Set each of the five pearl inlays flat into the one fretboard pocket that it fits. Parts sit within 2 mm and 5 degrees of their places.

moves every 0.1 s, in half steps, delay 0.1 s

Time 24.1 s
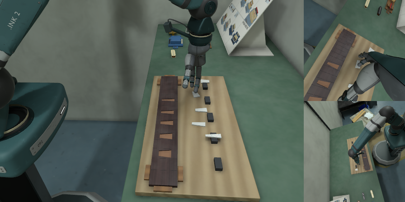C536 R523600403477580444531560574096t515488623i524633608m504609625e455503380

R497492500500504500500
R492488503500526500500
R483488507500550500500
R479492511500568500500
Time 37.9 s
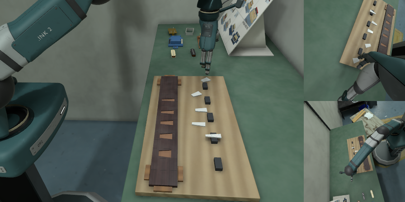C536 R549594449528580553463560429093t515488623i520621616m504571618e466524397

Ri497489505m502484466
hold
Rm500499495
hold
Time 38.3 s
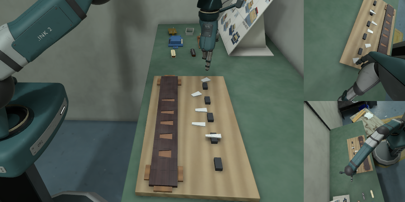C536 R549594449528580553463560429072t515488623i516606623m506544575e466524397

hold
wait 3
R500500497501494498500t500506502i500494502
R500498494501484496500t500516501i500482498
R498502490504464493500t500515500
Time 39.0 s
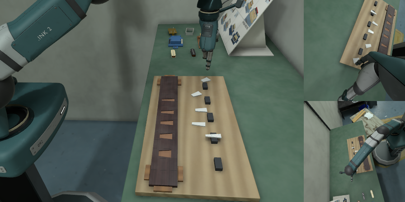C536 R549594449527579555466561428067t515491624i516602625m506544574e466524397

R498506487505446486500t500510498i500488492
R496514483504432480500t500507493i500488485
R495516482503424479500t501511486i501489487
R495518482499420477500t500510485i501490492
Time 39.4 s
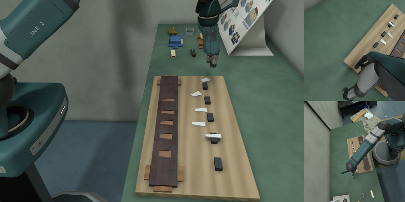C536 R548596446508575565509565424035t516510618i516577610m506544574e462515392

R496518483496420475500t500510489i500498498
R498520485493420472500t500503495i500497499
R498520485491422471500t500503498
R498520485487422470500t500501499
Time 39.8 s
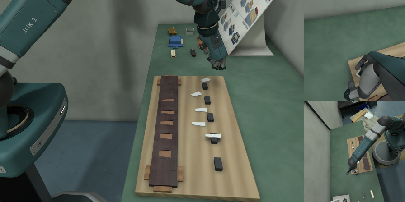C536 R546600443486579560560555442025t516518607i517573607m506544574e460511389

R493520486484424470500t501505499i501495499m500500498
R495520488482424469500t500501500i500499500m501500500
R494522489480424469500t501504499i501495499m500500498
R494522489477426466500t500500501i499502501m500500501
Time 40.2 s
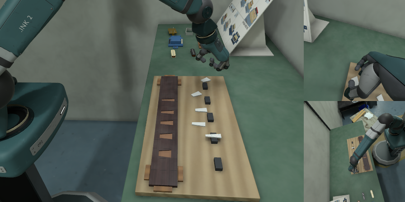C536 R545604439477589539592533479020t516522606i517570607m506544573e459509387

R492522491475428465500
R492522491472428465500
R491524492471432466500i500501500
R492528493472438468500
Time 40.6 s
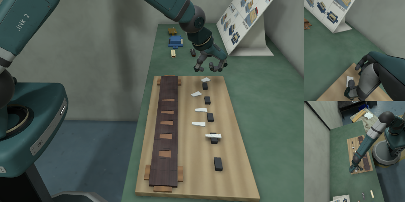C536 R544608436488599512597509524021t516522607i517572608m506544574e457507386

R492528493475448470500
R495524496485468481500
R496516499
R499510502
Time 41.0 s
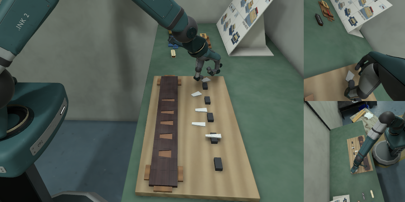C536 R544613435501600499588499547021t516522607i517572608m506544574e457507387

hold
hold
hold
R498508499
R498512499499500502500
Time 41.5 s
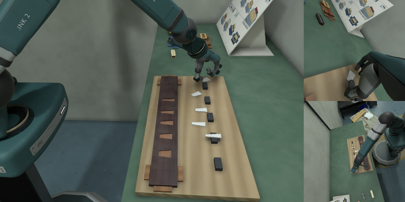C536 R544614435501600499588500547021t516522607i517572608m506544574e457507387

R498516499
R500516500
hold
hold
